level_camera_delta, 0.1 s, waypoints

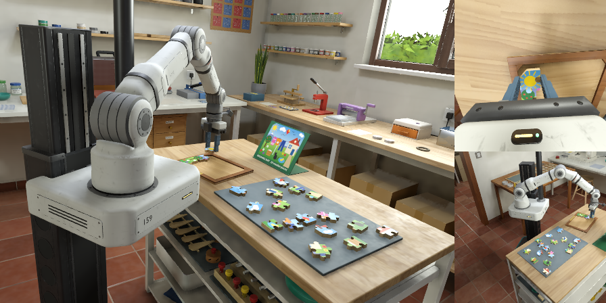R -31 450 1408, 0 100 0, 72 0 -69, 42. Base. Camera 507, 2 31 95, 100 -8 0

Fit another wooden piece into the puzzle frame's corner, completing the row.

R493513508501500500490 B501500500
